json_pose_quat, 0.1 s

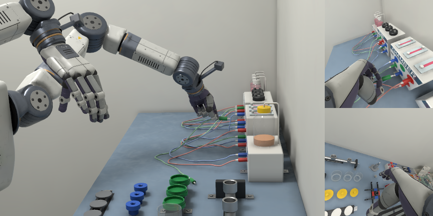R 444 76 345, 0 0 -100, 100 0 0, 96, tips 15 -12 123, 21 106 124, 4 106 125, -13 107 122, -28 104 102. L 281 808 114, 39 9 -92, 52 -84 13, 0, tips 18 -37 106, 20 -52 108, 7 -44 67, -10 -41 60, -21 -41 54. Base. Camera 1240 -638 614, -61 75 -25, 78 62 -5
{"right": {"position": [0.444, 0.076, 0.345], "rotation": [0.000, -0.707, -0.707, 0.000], "gripper": 0.096, "thumb": [0.015, -0.012, 0.123], "index": [0.021, 0.106, 0.124], "middle": [0.004, 0.106, 0.125], "ring": [-0.013, 0.107, 0.122], "little": [-0.028, 0.104, 0.102]}, "left": {"position": [0.281, 0.808, 0.114], "rotation": [0.011, 0.939, 0.279, 0.204], "gripper": 0.000, "thumb": [0.018, -0.037, 0.106], "index": [0.020, -0.052, 0.108], "middle": [0.007, -0.044, 0.067], "ring": [-0.010, -0.041, 0.060], "little": [-0.021, -0.041, 0.054]}, "base": [0.000, 0.000, 0.000]}

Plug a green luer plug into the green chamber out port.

{"right": {"position": [0.445, 0.077, 0.345]}, "left": {"position": [0.286, 0.830, 0.090], "rotation": [0.017, 0.927, 0.318, 0.197], "thumb": [0.018, -0.039, 0.105], "index": [0.019, -0.050, 0.106]}}
